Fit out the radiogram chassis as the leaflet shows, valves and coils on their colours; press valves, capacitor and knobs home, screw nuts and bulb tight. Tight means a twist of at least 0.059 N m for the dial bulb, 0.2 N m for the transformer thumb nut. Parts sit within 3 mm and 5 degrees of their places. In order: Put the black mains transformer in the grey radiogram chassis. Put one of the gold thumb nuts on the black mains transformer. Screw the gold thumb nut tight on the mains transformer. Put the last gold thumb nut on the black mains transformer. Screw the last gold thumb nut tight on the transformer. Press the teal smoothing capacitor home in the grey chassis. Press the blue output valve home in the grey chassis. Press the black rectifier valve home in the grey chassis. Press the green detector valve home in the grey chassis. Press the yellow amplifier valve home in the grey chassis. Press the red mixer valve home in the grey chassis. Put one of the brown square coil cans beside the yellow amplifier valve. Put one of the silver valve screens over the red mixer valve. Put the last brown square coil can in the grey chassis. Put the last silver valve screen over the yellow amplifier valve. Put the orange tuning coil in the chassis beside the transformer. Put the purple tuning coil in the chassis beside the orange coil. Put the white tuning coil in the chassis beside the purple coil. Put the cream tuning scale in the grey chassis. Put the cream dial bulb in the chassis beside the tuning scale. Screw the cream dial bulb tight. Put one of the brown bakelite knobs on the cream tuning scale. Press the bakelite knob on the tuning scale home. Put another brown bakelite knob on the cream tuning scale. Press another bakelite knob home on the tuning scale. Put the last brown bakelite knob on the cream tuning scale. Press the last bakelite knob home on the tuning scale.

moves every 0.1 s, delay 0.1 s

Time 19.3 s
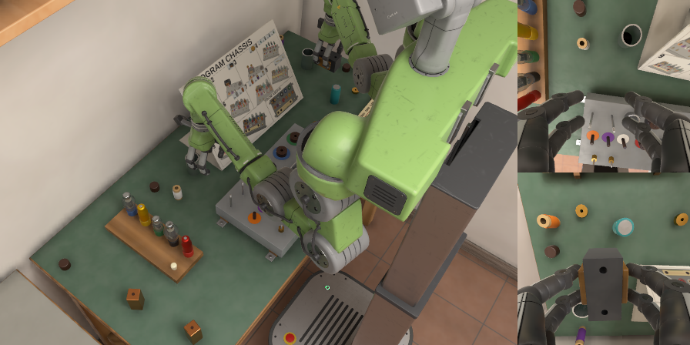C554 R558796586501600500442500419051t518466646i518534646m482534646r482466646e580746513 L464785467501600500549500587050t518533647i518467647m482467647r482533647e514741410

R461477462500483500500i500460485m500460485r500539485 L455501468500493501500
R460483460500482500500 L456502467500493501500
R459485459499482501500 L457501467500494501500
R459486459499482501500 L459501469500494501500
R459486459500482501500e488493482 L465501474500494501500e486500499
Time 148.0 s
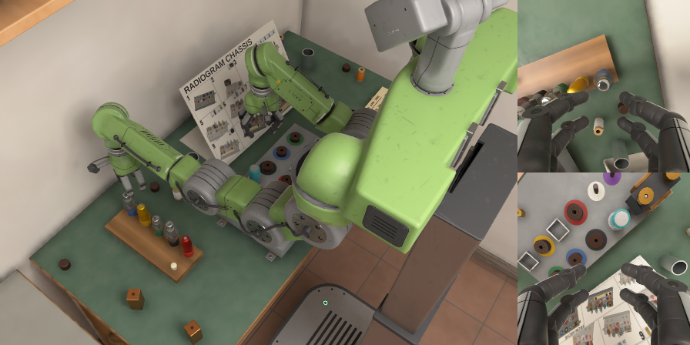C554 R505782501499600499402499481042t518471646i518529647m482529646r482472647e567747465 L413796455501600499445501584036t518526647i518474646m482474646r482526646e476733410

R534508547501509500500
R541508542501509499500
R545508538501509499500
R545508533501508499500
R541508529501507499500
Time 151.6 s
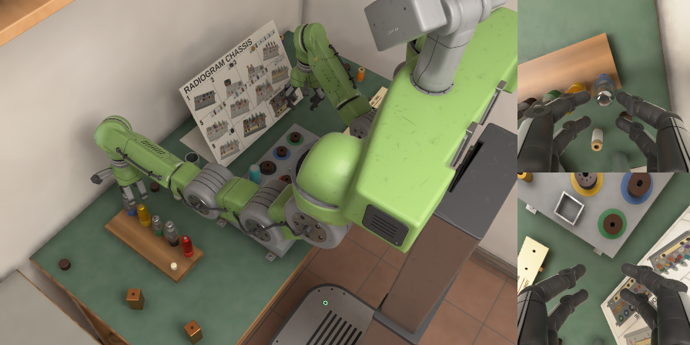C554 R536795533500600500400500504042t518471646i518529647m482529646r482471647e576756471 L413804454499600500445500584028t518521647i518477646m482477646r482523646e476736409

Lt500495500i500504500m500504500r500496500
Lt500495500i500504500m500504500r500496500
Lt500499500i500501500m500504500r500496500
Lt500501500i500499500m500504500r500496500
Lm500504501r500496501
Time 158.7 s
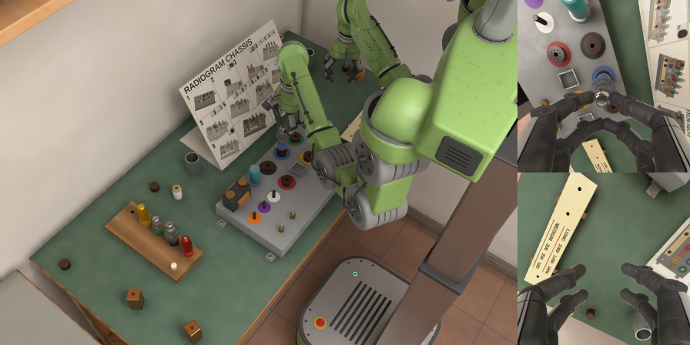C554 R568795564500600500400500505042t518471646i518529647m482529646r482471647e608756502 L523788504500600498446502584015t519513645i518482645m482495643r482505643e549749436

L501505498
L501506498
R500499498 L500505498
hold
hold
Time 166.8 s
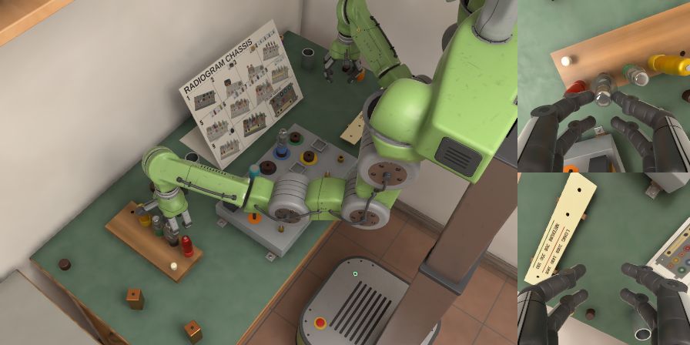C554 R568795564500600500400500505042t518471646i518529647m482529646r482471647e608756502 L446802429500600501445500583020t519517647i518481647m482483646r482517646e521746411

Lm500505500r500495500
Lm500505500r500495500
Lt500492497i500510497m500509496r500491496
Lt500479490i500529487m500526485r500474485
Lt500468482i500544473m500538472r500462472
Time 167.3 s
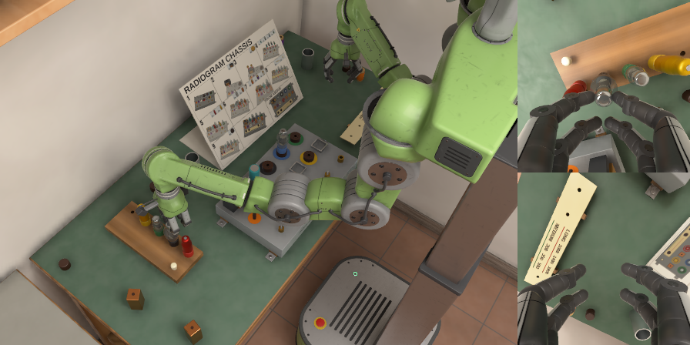C554 R568795564500600500400500505042t518471646i518529647m482529646r482471647e608756502 L446802429500600501445500583017t519516646i518483646m482494643r482505643e521746411

L501495500t500466479i500546468m500537470r500463470
L502475501m500537471
L504454504
L510445513
L518449523t500467481
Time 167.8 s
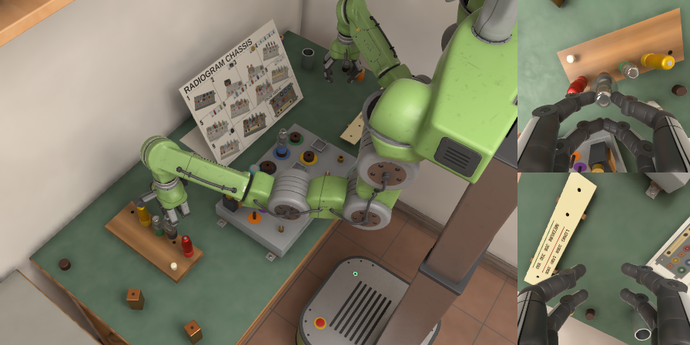C554 R567795564500600500400500505042t518471646i518529647m482529646r482471647e608756502 L447790431499600501445499583015t519515645i518484645m482495643r482505643e521743411

L525459533
L530467541
L533475544
L535478545
L538482544
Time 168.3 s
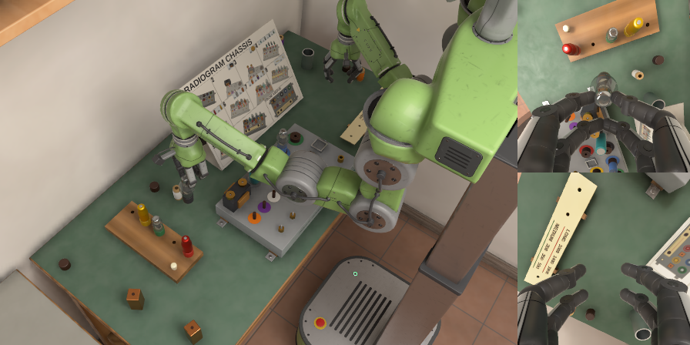C554 R568795564500600500400500505042t518471646i518529647m482529646r482471647e608756502 L461771452499600500445499583015t519515645i518484645m482495643r482505643e527733419

L541485542
L544488539
L547491537
L550495535
L551498532
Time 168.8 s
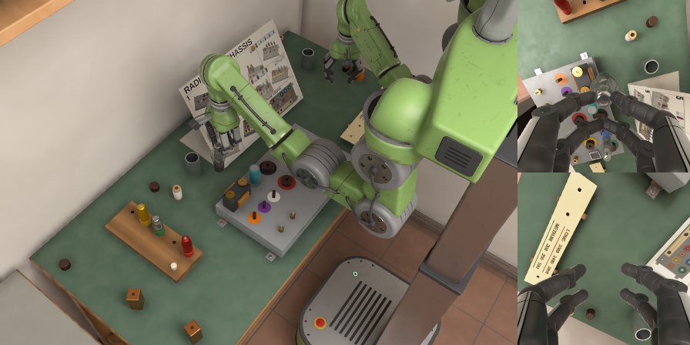C554 R568795564500600500400500505042t518471646i518529647m482529646r482471647e608756502 L483766472499600500445499583015t519515645i518484645m482495643r482505643e538731424

L552501529
L551504527
L547511524e517505502
L541520521
L530528515
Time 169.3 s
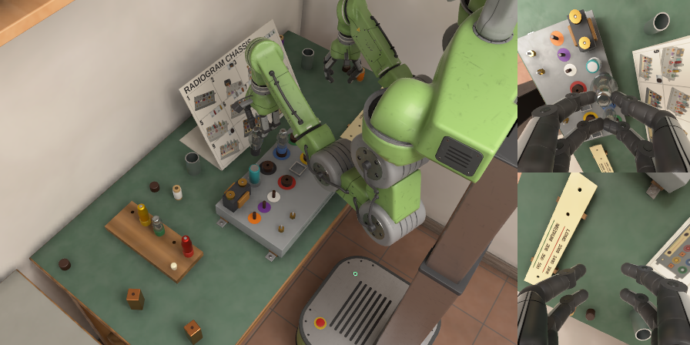C554 R568795564500600500400500505042t518471646i518529647m482529646r482471647e608755502 L507770487499600500445500583015t519515645i518484645m482495643r482505643e547734426

L518531508e507521499
L508527503e504513497
L503519500e503507497
L501509499e501503498
hold
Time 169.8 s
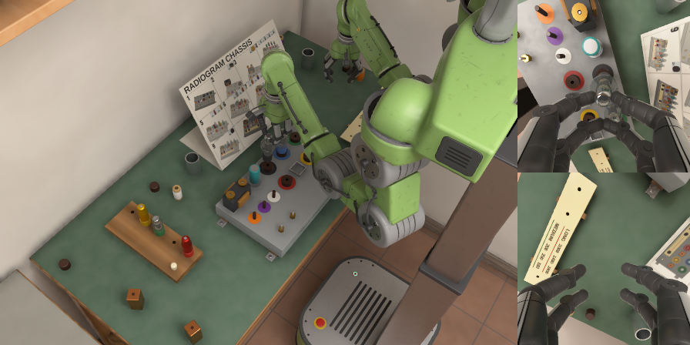C554 R568795564500600500400500505042t518471646i518529647m482529646r482471647e608756502 L512782489500600500445500583015t519515645i518484645m482495643r482505643e549740425

hold
hold
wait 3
L500500498
Lt499468481i501546468
hold
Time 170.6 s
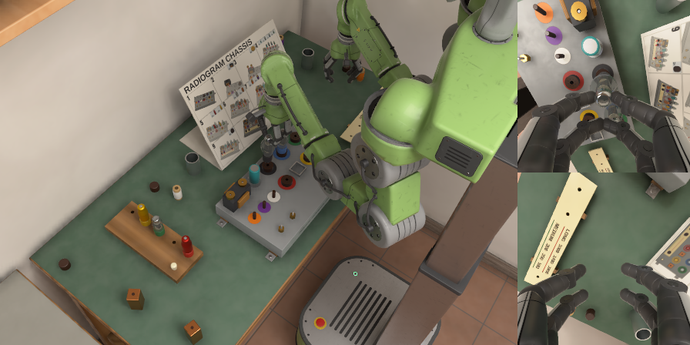C554 R568795564500600500400500505042t518471646i518529647m482529646r482471647e608756502 L512782489500600501445500583015t519515645i518484645m482495643r482505643e549740425

hold
L501501498500501500500
L501504497500501499500
L501508496
L501509497
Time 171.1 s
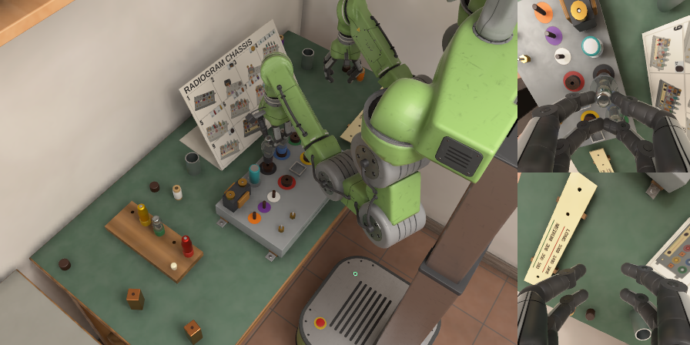C554 R568795564500600500400500505042t518471646i518529647m482529646r482471647e608756502 L512784489501600500446500584015t518515645i518484645m482495643r482505643e550741424

L500507498
L500506499
L500506499
L501506499
L501506498
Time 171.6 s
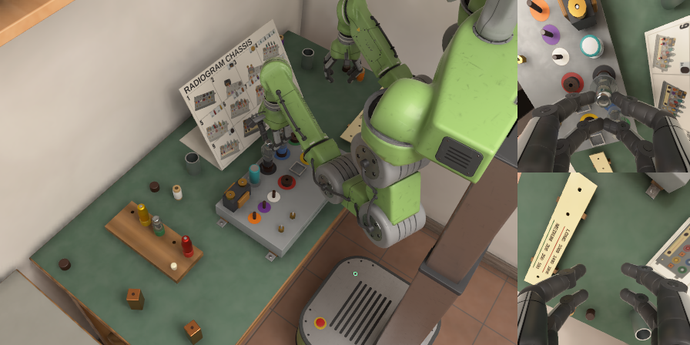C554 R568795564500600500400500505042t518471646i518529647m482529646r482471647e608756502 L512787489501600501446500584015t518515645i518484645m482495643r482505643e550743424

hold
hold
hold
L500506499
L501510498
L501514498
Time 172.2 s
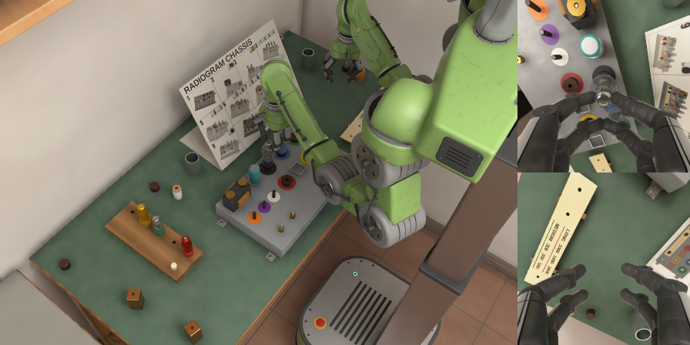C554 R568795564500600500400500505042t518471646i518529647m482529646r482471647e608756502 L512788489500600501446500584015t518515645i518484645m482495643r482505643e550744424

L501516498
Lt500467480i500545469r500464471
L501511497
hold
hold
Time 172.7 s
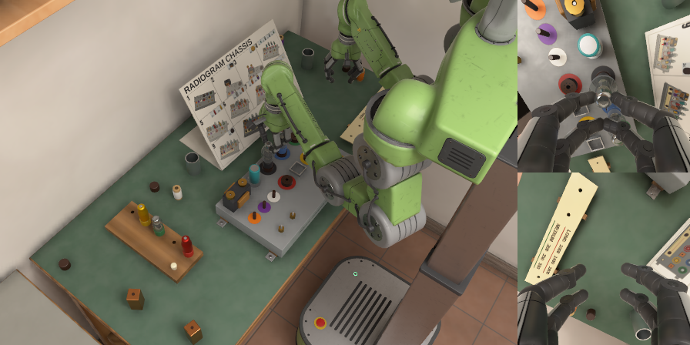C554 R568795564500600500400500505042t518471646i518529647m482529646r482471647e608756502 L512789489499600501446499584015t518515645i518484645m482495643r482505643e550745424

L501507497
L501502497
L501499497
L501497498
L501497498
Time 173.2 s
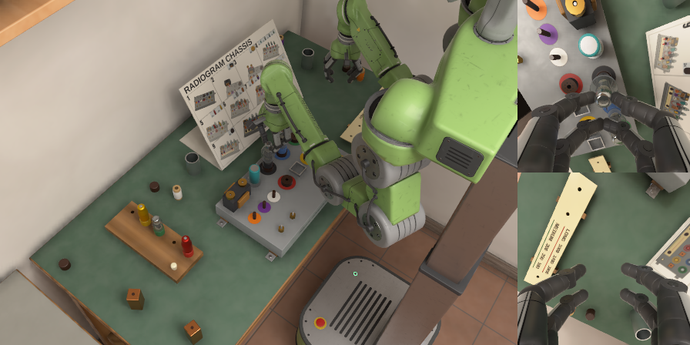C554 R568795564500600500400500505042t518471646i518529647m482529646r482471647e608756502 L512789489501600500446500584015t518515645i518484645m482495643r482505643e550744424

hold
hold
hold
Lt500474486i500537479m500529480r500471480
L500499499t500491497i500514495m500511495r500489495
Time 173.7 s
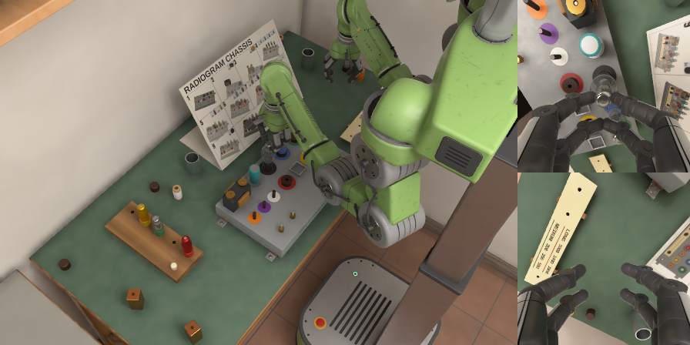C554 R568795564500600500400500505042t518471646i518529647m482529646r482471647e608756502 L512789489501600501446500584016t518515645i518483646m482495643r482505643e550744423

Lt500501500i500501500m500500501r500500501
Lt500501500i500499500m500499500r500501500
Lt500501499i500499499m500499499r500501499
Lt500501500i500498500m500499499r500501499
Lt500505500i500495500m500493500r500507500
L500495498t500510500i500491500m500485502r500515502
L500478498t500508501i500493501m500484503r500516503
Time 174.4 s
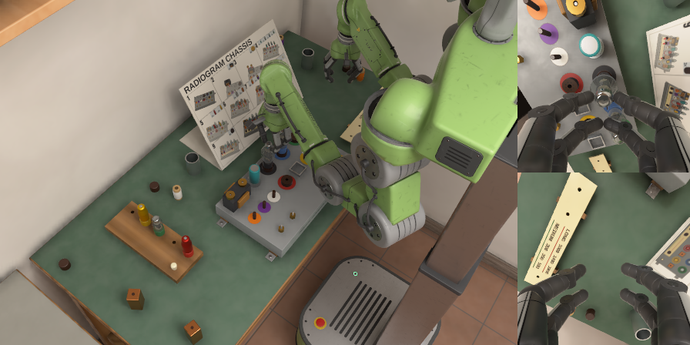C554 R568795564500600500400500505042t518471646i518529647m482529646r482471647e608756502 L512789489501600500446500584027t518521646i518478646m482489644r482511644e550744424

L498461496t500503501i500497501m500488502r500512502
L490455492500502500500
L481462485500503500500
L471477479500504500500m500498501r500502501
L463494474499504500500e487496497
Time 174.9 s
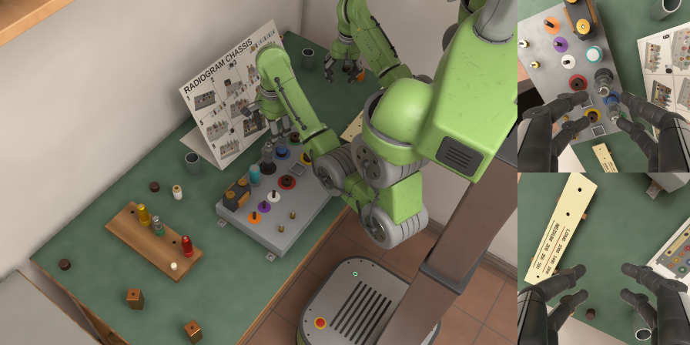C554 R568795564500600500400500505042t518471646i518529647m482529646r482471647e608756502 L507771485501600501448499585037t518526647i518474647m482475646r482525646e547733423

Re499500501 L459507471499505500500r500501500e485505497
L457513470500506500500
L457515470500506501500
L457516470500505501500
L458516470500505501500
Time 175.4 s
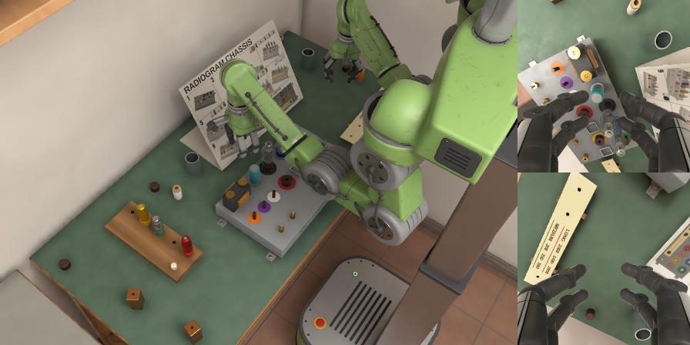C554 R568795564500600500400500505042t518471646i518529647m482529646r482471647e608756502 L486776470501600501456500590036t518526647i518474647m482473647r482526646e540735421

L457515470500506501500
L457515470500506501500
L456516470500506501500
L456517470500506502500
L457516470500505502500
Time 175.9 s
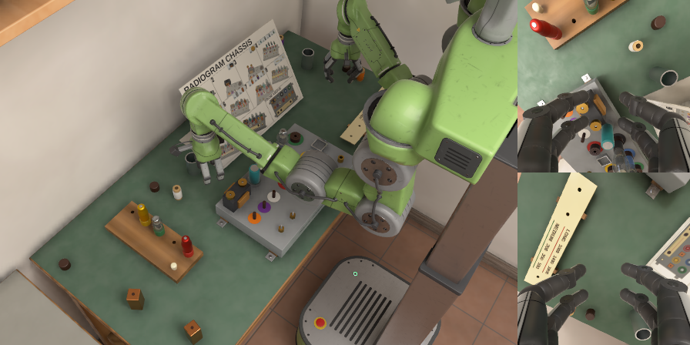C554 R568795564500600500400500505042t518471646i518529647m482529646r482471647e608756502 L464784455502600500466500594036t518526647i518474647m482473647r482526646e528737419

L457515470500505502500
L458515470500506501500
L461515473500505501500
L466515477500504502500
L475518483500503502500
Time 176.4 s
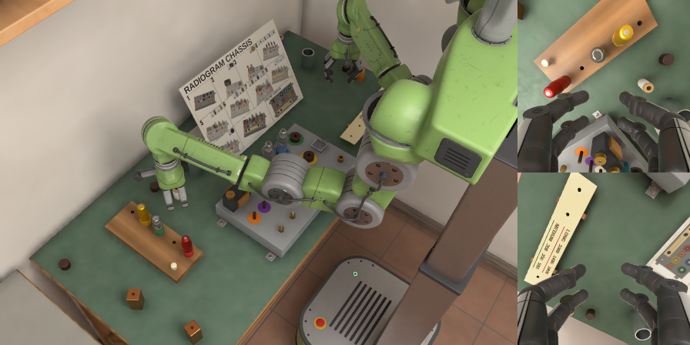C554 R568795564500600500400500505042t518471646i518529647m482529646r482471647e608756502 L442792440502600500474500597036t518526647i518474647m482473647r482526646e514736416

L483522488500503502500
L492520494
L498515498
L501508500
hold
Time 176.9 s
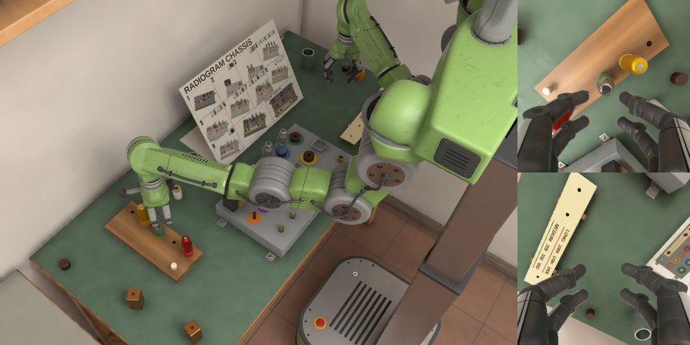C554 R568795564500600500400500505042t518471646i518529647m482529646r482471647e608756502 L436802435500600500478500597036t518526647i518474647m482473647r482526646e510738415

hold
hold
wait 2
L502499501
hold
hold
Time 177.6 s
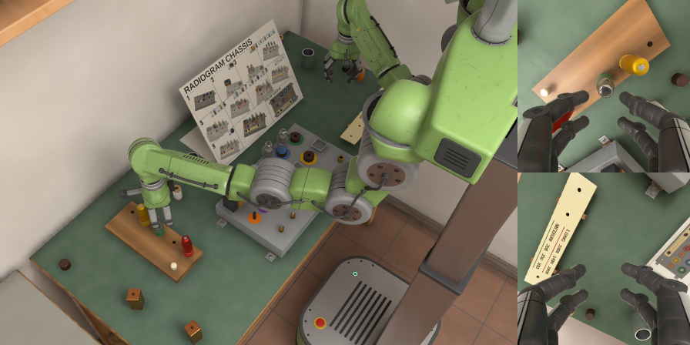C554 R568795564500600500400500505042t518471646i518529647m482529646r482471647e608756502 L436802436500600500478500597036t518526647i518474647m482473647r482526646e511738415

hold
L500507500
L500514501500499499500
L500516501
L500512500
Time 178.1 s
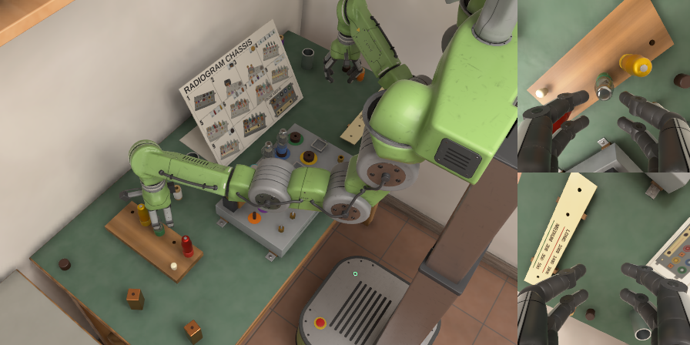C554 R568795564500600500400500505042t518471646i518529647m482529646r482471647e608756502 L436807436501600500477500597036t518526647i518474647m482473647r482526646e510739416

hold
hold
hold
hold
L501500500t500497500i500503500m500504500r500498500
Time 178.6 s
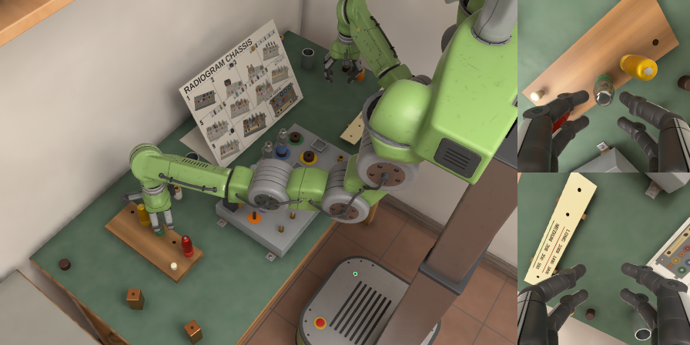C554 R568795564500600500400500505042t518471646i518529647m482529646r482471647e608756502 L436808436501600500477500597036t518526647i518474647m482473647r482526646e510740416

L501500500t500495500i500505500m500506500r500496500
Lt500495500i500505500m500506500r500496500
Lt500495500i500505500m500506500r500496500
Lt500495500i500505500m500506500r500496500
Lt500495500i500505500m500506500r500496500
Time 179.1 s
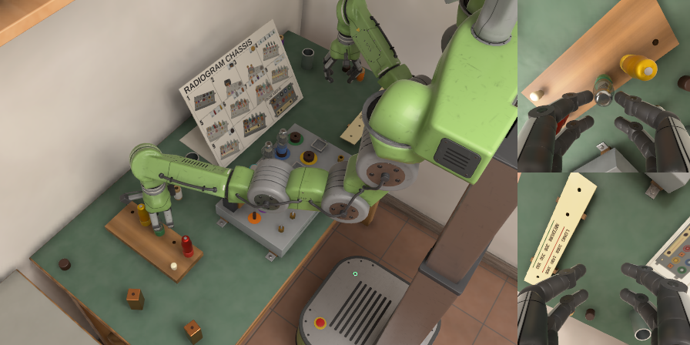C554 R568795564500600500400500505042t518471646i518529647m482529646r482471647e608756502 L436808436501600500477500597022t518519647i518480647m482482647r482521646e510740416

Lt500495500i500502500m500506500r500496500
Lt500500499i500500499m500506500r500496501
Lt500501499m500505499r500496500
Lr500495500
Lm500502500r500494500
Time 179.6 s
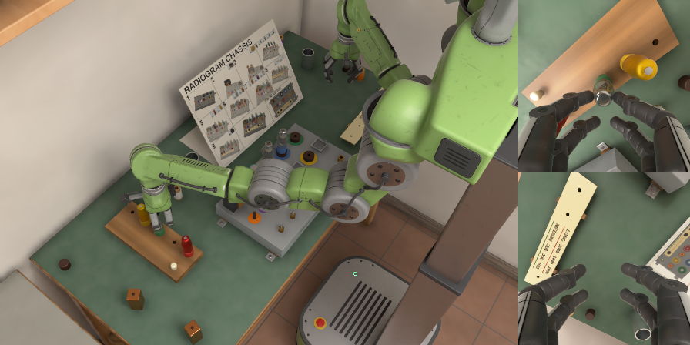C554 R568795564500600500400500505042t518471646i518529647m482529646r482471647e608756502 L436809436501600500477500597022t518519646i518480646m482489646r482515647e510740416

Lr500495500
Lt500494498i500509497m500509496r500491496
Lt500480491i500529487m500527484r500474485
Lt500468482i500543473m500539470r500462471
Lt500466480i500545469m500539468r500461469
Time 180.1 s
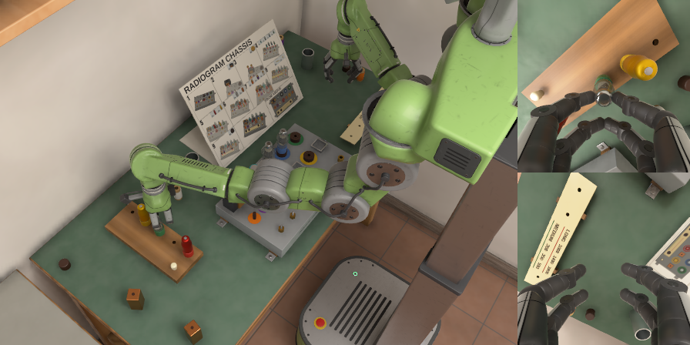C554 R568795564500600500400500505042t518471646i518529647m482529646r482471647e608756502 L436808436501600500477500597017t518516645i518483645m482497643r482506643e510740416

L501495500
L502475501
L505454503t500473485i500539476m500532476r500467477
L513445510t500479490i500532484m500525484r500474485
L522449519t500477489i500534482m500527483r500472483
